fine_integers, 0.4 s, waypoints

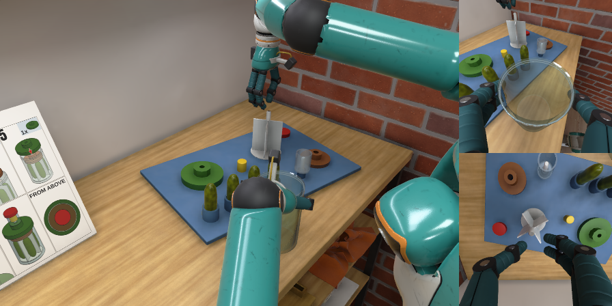R 469 -489 172, -1 0 -100, 36 93 -1, 26, tips 0 -22 146, 12 21 147, -12 21 147. L 360 -164 119, 1 -82 -57, -100 -1 1, 99, tips 0 61 145, 12 -55 146, -12 -55 146. Base. Camera 265 471 609, 25 -81 -53, -95 -31 2
46945,-48912,17201,-5711,-30801,65,2597,0,-2225,14574,1152,2081,14679,-1152,2081,14679,35991,-16425,11870,16493,-16235,8603,9901,0,6124,14545,1152,-5481,14648,-1152,-5494,14636,0,0,0

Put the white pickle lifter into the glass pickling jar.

46928,-48919,17254,-5716,-30808,61,2632,0,-2181,14588,1151,2136,14703,-1152,2136,14703,35975,-16415,11895,16493,-16242,8619,12341,0,7124,14545,1151,-6896,14690,-1151,-6981,14660,-5,-8,-1
